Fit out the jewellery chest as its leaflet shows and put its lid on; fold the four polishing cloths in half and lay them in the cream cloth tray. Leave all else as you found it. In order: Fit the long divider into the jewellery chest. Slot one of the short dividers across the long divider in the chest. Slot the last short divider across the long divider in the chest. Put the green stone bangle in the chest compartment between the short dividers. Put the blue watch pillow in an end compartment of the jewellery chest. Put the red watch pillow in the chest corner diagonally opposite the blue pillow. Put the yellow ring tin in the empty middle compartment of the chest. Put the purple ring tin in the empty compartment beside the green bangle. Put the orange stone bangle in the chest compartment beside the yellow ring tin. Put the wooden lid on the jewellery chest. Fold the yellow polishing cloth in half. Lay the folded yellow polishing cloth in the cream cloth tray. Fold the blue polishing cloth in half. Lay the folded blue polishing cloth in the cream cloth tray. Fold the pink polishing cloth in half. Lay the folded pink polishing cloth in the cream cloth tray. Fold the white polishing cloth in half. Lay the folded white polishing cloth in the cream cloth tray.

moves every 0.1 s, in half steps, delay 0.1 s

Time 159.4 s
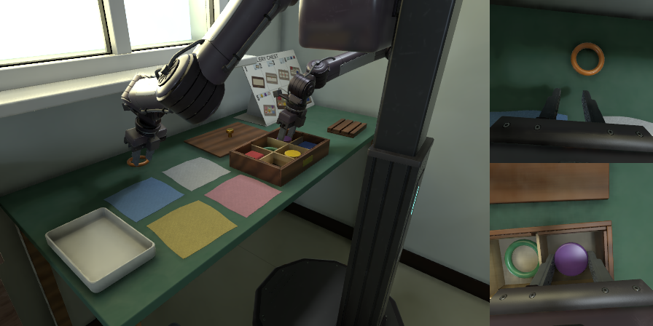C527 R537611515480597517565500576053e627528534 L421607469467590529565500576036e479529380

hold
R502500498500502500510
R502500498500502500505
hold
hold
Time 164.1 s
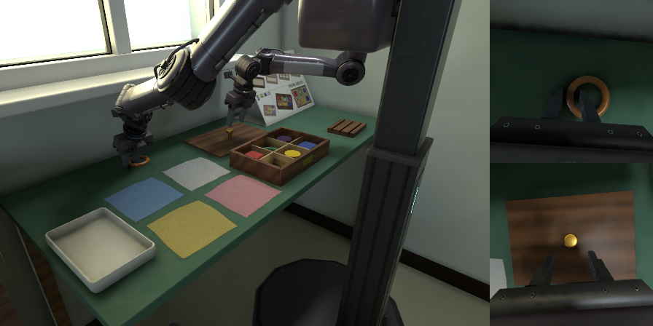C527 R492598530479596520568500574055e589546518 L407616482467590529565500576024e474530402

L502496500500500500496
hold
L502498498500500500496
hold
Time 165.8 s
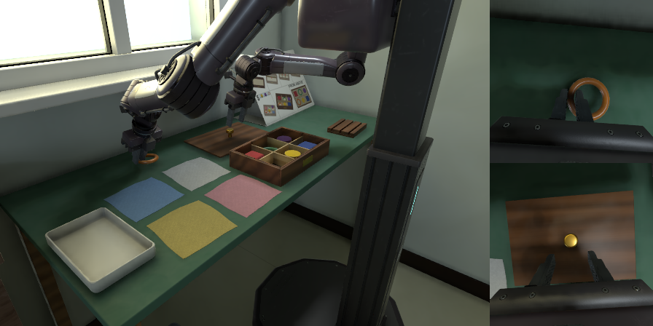C527 R492598530479596520568500574055e589546518 L417611478467590528565500576013e476531392

L576486480500510500500
L578486484500520500500
L579486489500526500500
L581486491500530500500
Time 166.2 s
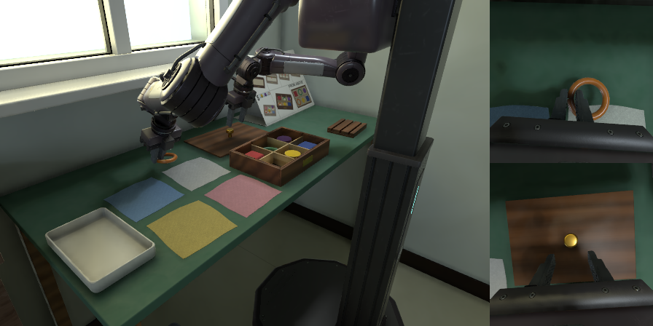C527 R492598530479596520568500574055e589546518 L431608474469590531571500570013e481531380

L583486491500532500500
L583486491500532500500
L581486491500532498500
L580486493500532498500
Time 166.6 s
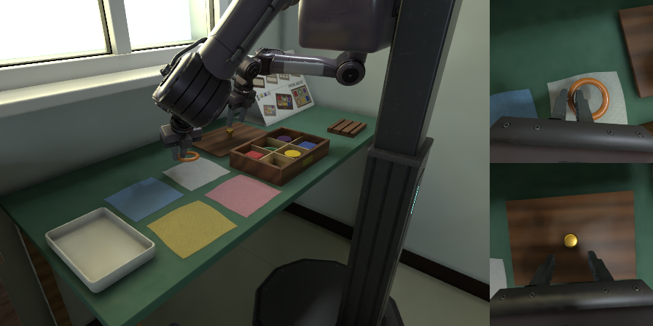C527 R492598530479596520568500574055e589546518 L451605471478590538587500549013e482528371

L582486493500532500500e498482477
L583486491500532500500
L583486491500532500500
L583486491500532500500
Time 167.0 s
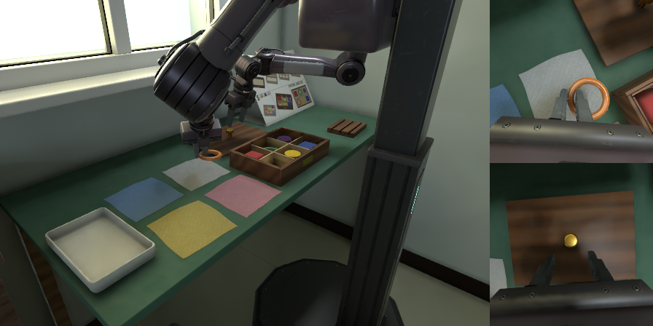C527 R492598530479596520568500574055e589546518 L469602470488590542596500527013e483524365

L581486491500532500500
L583486489500532500500
L581486489500532500500
L583488491500532500500
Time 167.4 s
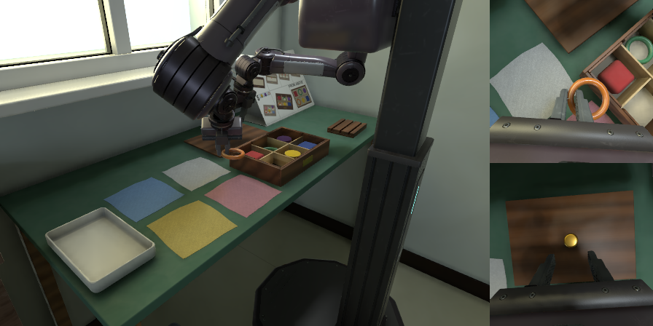C527 R492598530479596520568500574055e589546518 L487599467499590544600500502013e483521361

L583488491500532500500
L581488491500530500500
L580494497500524498500
L578504505500518498500
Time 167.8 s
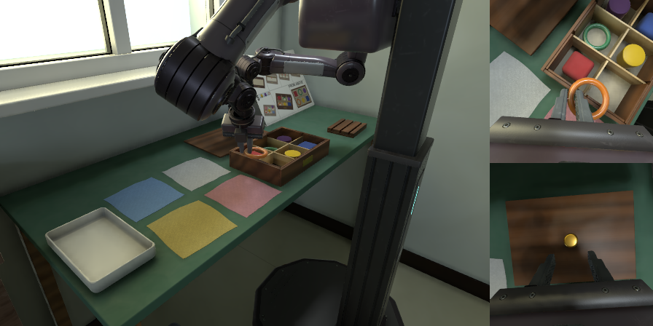C527 R492598530479596520568500574055e589546518 L504597466509590543598500479013e484521360

L577514511500510500500
L570518516
L543512511
hold
